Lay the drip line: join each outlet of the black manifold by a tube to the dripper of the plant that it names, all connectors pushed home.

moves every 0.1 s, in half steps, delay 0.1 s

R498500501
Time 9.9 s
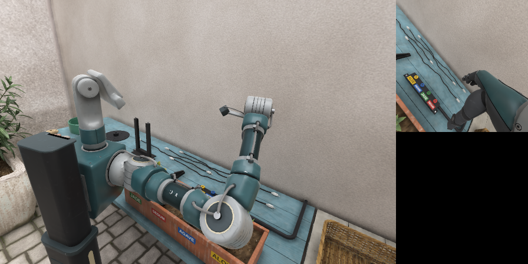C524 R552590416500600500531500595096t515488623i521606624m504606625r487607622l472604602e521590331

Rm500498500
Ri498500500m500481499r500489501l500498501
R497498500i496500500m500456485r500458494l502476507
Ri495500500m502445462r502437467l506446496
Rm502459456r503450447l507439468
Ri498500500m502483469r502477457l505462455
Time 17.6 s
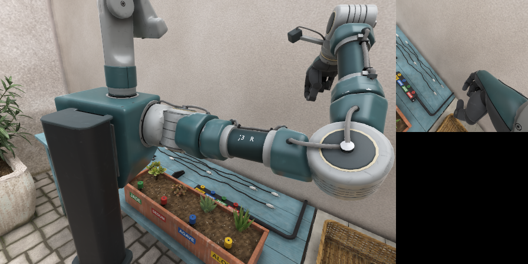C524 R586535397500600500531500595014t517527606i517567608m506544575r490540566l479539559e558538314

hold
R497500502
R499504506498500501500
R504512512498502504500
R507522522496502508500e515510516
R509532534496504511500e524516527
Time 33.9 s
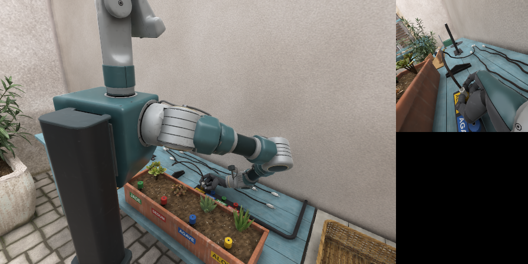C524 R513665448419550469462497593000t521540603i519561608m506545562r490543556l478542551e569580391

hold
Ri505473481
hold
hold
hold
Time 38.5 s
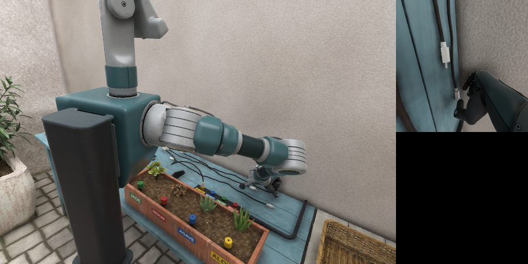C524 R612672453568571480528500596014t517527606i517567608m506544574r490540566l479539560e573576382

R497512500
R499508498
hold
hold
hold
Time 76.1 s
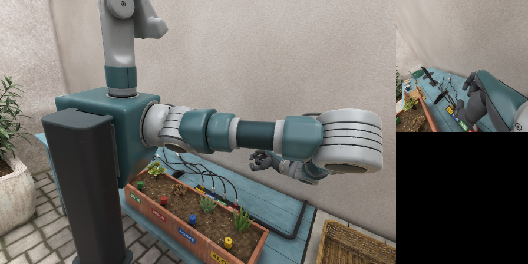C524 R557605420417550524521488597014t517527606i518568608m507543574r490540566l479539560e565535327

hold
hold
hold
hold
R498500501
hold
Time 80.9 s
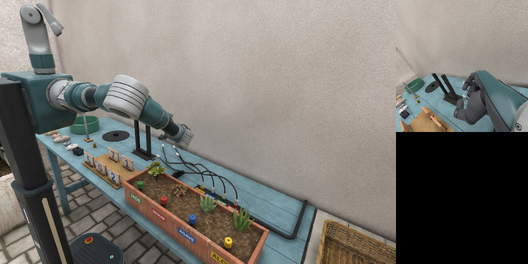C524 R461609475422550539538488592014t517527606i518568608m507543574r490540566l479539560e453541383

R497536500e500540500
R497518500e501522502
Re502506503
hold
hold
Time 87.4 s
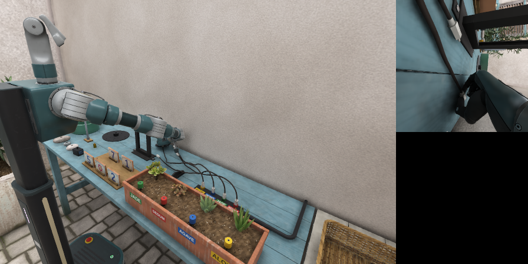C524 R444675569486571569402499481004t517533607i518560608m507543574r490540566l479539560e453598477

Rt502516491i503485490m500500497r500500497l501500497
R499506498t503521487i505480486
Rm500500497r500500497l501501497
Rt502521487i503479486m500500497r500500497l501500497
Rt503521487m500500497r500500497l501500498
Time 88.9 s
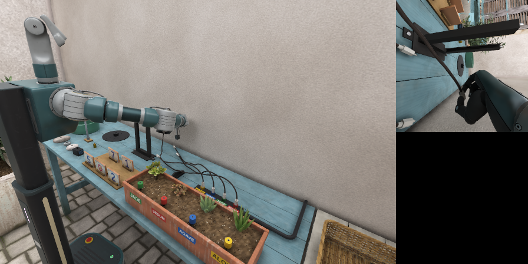C524 R450637559482572567402484492003t518534607i518559608m507545562r490542556l478541551e468578456

R546362406490518530500t501519487i504481487
R549374396489520529500t502521486i504479485
R553382388489522529500
R556390383489524531500
R558400379489526531500
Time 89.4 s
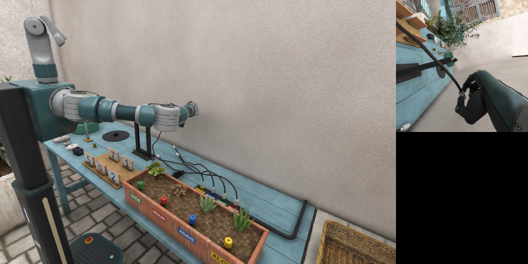C524 R465602529476573564411457516003t518535607i519559608m507545563r490543555l478542550e472566425

R559410376489528531500
R559416371489530531500
R561422369489532531500
R560430368487534533500
R560438368487538533500
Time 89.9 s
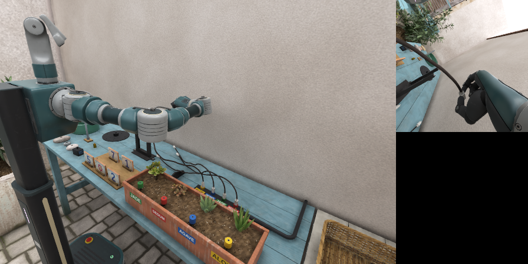C524 R480584499474573563432440542003t518535607i519559608m507545563r490543555l478542550e463563396

R558444366489540531500e447500409
R557450368490542530500t502519487i504480487e445504419
R555456369492544532500t501515490i503484490m500500499e442504428
R555462369492546532500t500511493i502488493m500500498r500501499l500501499e440500435
R554466367492548529500t500509494i502490494m500500499
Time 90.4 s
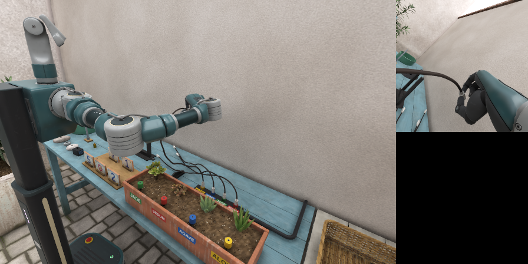C524 R496571465479572566473431567003t518534606i518559608m507545562r490543555l478542550e448563374

R551472370494550528500l501500500
R550478372495552529500m500500501r500499501l500499501
R550486375496552528500e448486462
R547490378496554528500e449486466
R544498380499554528500
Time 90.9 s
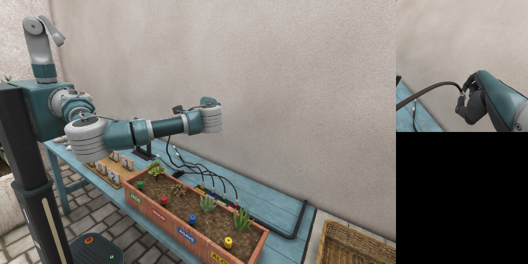C524 R512565428494571570529434569003t518534606i518559608m507545562r490543556l477542551e432559362

R542502381501556527500
R542510384504556528500
R539516387506558528500t500511494i502489494l501500500
R537526391509558528500i502490494
R534532393509556528500t501512494i503488493e469496489
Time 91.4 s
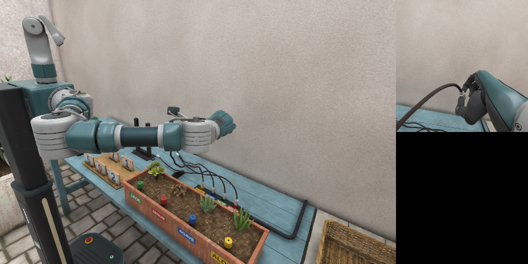C524 R522569401511568572570443543003t517534606i518559608m507545562r490543556l478542551e419554356

R532542397512554529500t502514492i503486491
R530552401515554529500t502516491i502484490
R526564406518554529500t503518489i501483488
R521576413519552531500t504520487i503481486
R517594421522550531500t504522486i504480485
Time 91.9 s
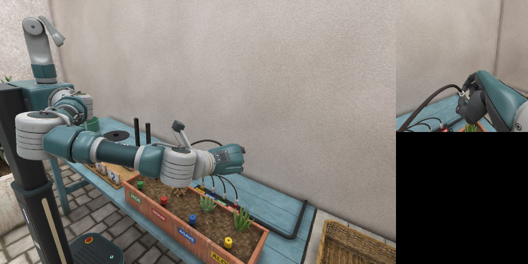C524 R530583375529563572593462496003t517534606i518558608m507545562r490543556l478542551e414554354

R515610428522548531500
R510630444523544530500
R505642458524538527500e521558504
R502644473522532526500e525570509
R501634484517528522500
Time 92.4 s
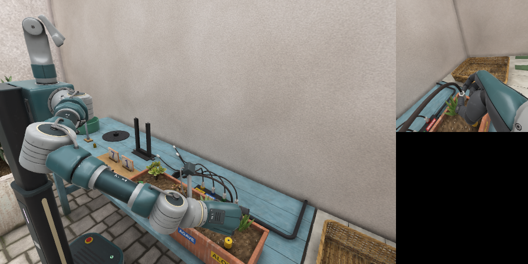C524 R533620359541556572589495454003t518534606i519558608m507545562r490543556l478542551e416565354

R498604497511518514500
R498570504
R497534502
Rt502520487i504482487
R497500502498500501500t501516490i503485490r499501499
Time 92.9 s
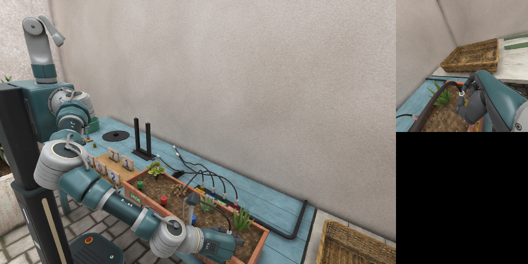C524 R533633358542555572586500449003t518534606i518558608m507545562r490543556l478542551e418575356

R498498504t501511493i502489493m500500499l500501499
Rt501510494i502490494
Rm499500500
Rt501510495m500500501l500499501
R500498503498500501500
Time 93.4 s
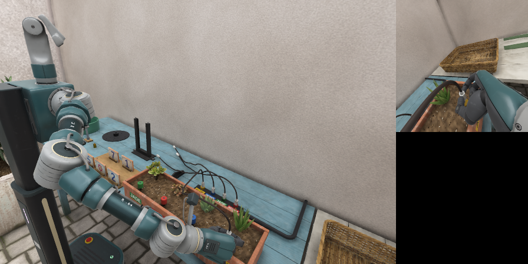C524 R533633358542555572586500449003t518534606i518558608m506545562r489544555l477542550e418574356

R502500506492500503500t501509495i502491495
R507502509486500505500i501492495l501500500
R510504513484500505500t500508496
R509506511484500505500i501492496r500499500
R503504508
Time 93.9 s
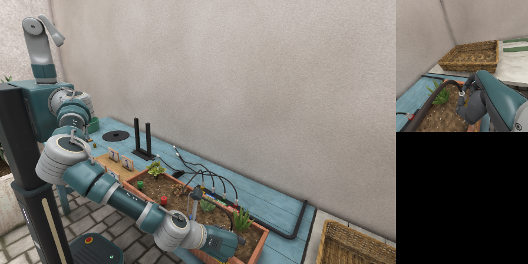C524 R535634360540564565586498449003t517534606i518558608m507545562r489544555l478542550e421570357

hold
R498498501498500501500
hold
hold
hold
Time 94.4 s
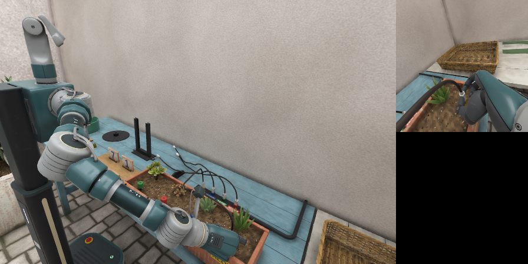C524 R536635360539566564586498450003t517534606i518559608m507545562r489543555l478542550e422569357

R498498504
hold
hold
R496500505
R493502508
R486504508
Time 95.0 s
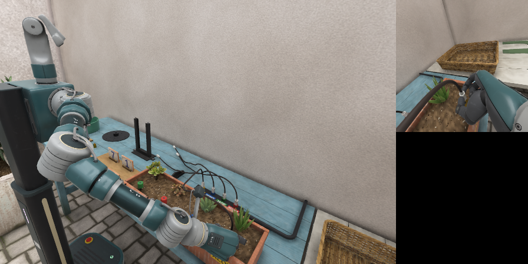C524 R535635360539566564586498450003t517534606i518559608m507545562r489543555l478542550e422569357

R483508508
R489508506
R496510505t501508496
Rt502509495i502490494
Rt501511495i502488493
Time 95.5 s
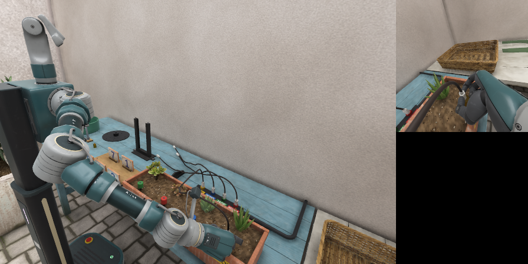C524 R533637361539566564586498450003t518534605i518559608m507545562r489543555l478542550e420570356

Rt502512494i503487492
Rt501514493i503485490
Rt501516492i502484489
Rt501512494i498487491
Rt502511495i499488492
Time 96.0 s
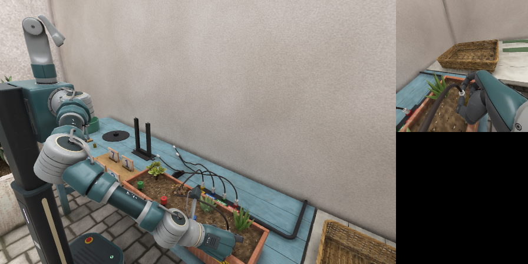C524 R534637361539566564586498450003t517535605i520559608m507545562r489543555l478542550e420570356

Rt503513494i501486491
R497502502t503514493i503484490
Rt503515492i504483489
hold
Rt502513493i502485490
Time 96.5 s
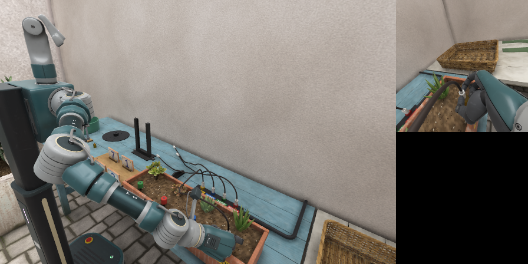C524 R534637361540566564586497449003t518535606i518559608m507545562r489543555l478542550e420570356

Rt502515492i503483489
hold
hold
hold
hold
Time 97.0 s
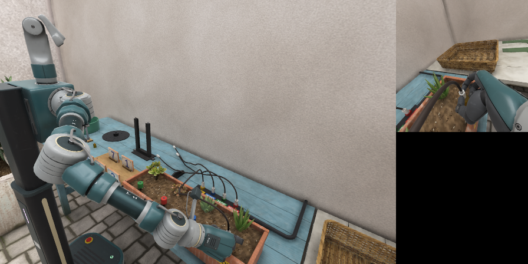C524 R533637361539566564586498450003t518535606i520559608m507545562r489543555l478542550e420570356

hold
hold
R498496504
R501492504
R508490501500500510500
R514490499500500520500t501510495i501487491
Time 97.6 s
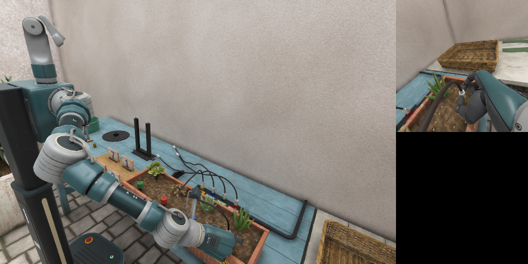C524 R534636361539566564586498450003t518535606i520559608m507545562r489543555l478542550e422568357

R511494501498500517500t501506498i500491494r500501500
Rt501505498
hold
R496498501500500500500
hold
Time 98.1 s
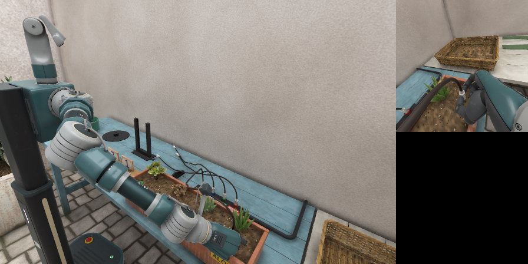C524 R535636360533570564586506449003t519534606i518558608m507545562r490544555l478542550e427563359

hold
hold
hold
R497498502
R494502502
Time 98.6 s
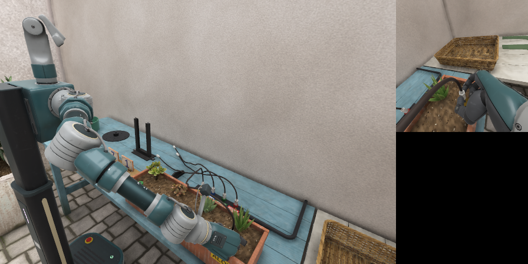C524 R535636360532570564586506450003t519534606i518558608m507545562r490544555l478542550e427563359

R494506502
R497508502
R498508504
R498508504
hold
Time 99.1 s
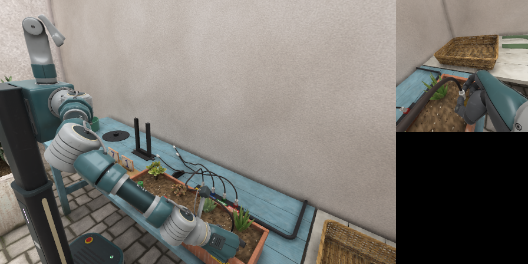C524 R535638360533570564586506449004t519534606i518558607m507545562r490544555l478542550e427564359

Rt499509496i502491495
Rt499510495i502490494
Rt499512494i502488493
Rt500516492i503484491r500499501l500500501
R498506504t501524485i505478484m500500501
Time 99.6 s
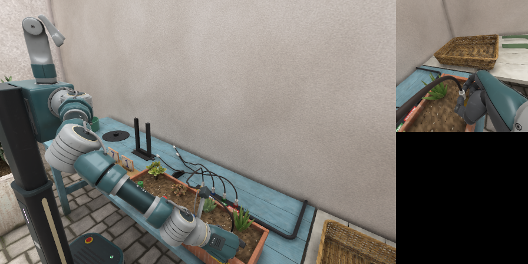C524 R535638360533570564586506449004t519534606i518558607m507545562r490544555l478542550e427564359

R498508504t502526483i506476482
R496510505i506476481
R495512506t501526482r500500499
R492512506i506475481m500500499
R491512507
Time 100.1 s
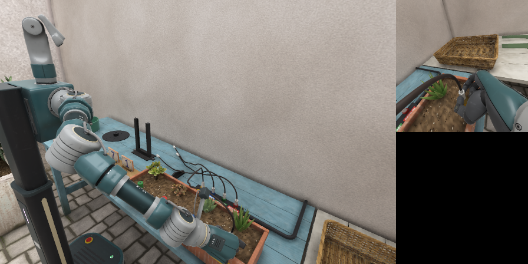C524 R535639360533570564586506449003t520534606i518559607m507545563r490543556l478542551e427565359

R492512509
R490512510
R490512510
R489512511
R490512510t500524484i506473479
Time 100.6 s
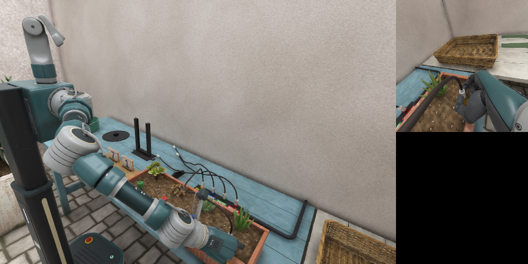C524 R534639360533570564586505449002t521536605i518560608m507545562r490543556l478542551e426566358

Rt501524483i506473480
hold
hold
hold
hold
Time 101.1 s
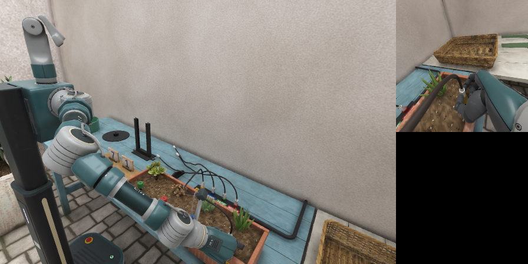C524 R534640360533570564586505449001t521537605i518562608m507545562r490543556l478542551e426566358

hold
R496504505t500517489i504479487
R498498504t500505497i501493497
R497498502t500499500i500501500
R498496504t500499500i500502500
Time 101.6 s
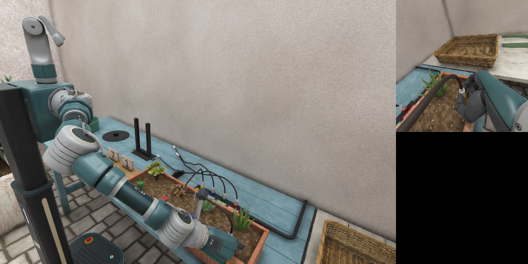C524 R534639360533570564586506450003t521536605i518562608m507545562r490543556l478542551e426565359

R500486503t500498500i500503500
R500472503t500497501i500503500
R500464503t500496500i500503500
R501466504
R501478504t499497500m500499504r500498502l500500501
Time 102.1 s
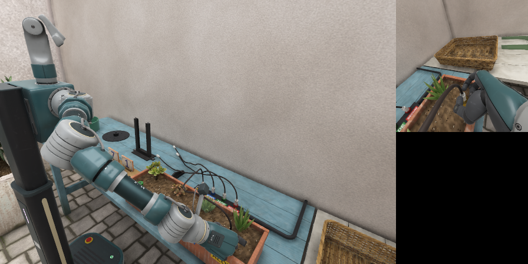C524 R534634360532570564586506449009t521532606i518566609m507545562r490543556l478542551e426560358

Rt497498500i499499499m500499506r500498506l501497503
Rr500500505l501499503
Rt498499500m500500506r500500503l501498505
Rm499500505r500500502
Rt499499501m499499505r500500502l501499504
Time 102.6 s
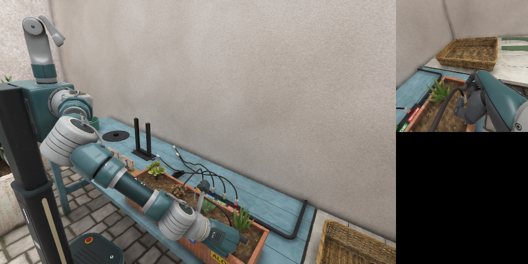C524 R534633360532570564586506450010t518530606i517565608m506544571r490541562l478539557e426559358

R498498504r500500502
R499498506m500500502r500500502
Rr500500502l500500501
hold
Rr500500501
Rr500499501
Rt500505500i501495500r500499501
R498500504
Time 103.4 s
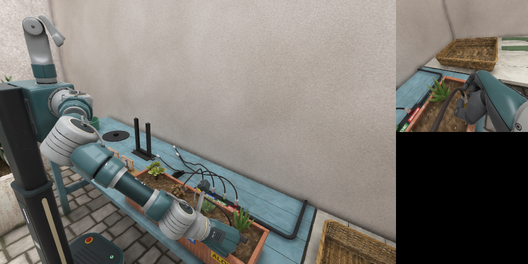C524 R534632360532570564586506450009t518530607i518564608m506544574r490540566l479539559e426559359

Ri501495500
Ri500495500
Rt500501500i500495500
Rt500502500i500495500
Rt500503500i501495500
